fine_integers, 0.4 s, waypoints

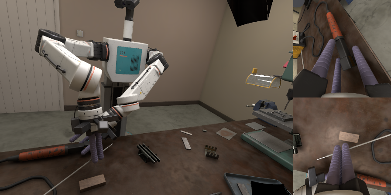R 811 -356 73, 30 10 -95, 81 -55 20, 8. L 680 -393 28, 10 -78 -61, -83 27 -48, 55. Camera 1195 -441 432, -81 48 -35, 46 88 14
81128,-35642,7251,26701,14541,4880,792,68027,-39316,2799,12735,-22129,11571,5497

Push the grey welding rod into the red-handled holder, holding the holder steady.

80894,-35848,6278,24152,18030,6894,20,68003,-39304,2744,12728,-22148,11557,5506
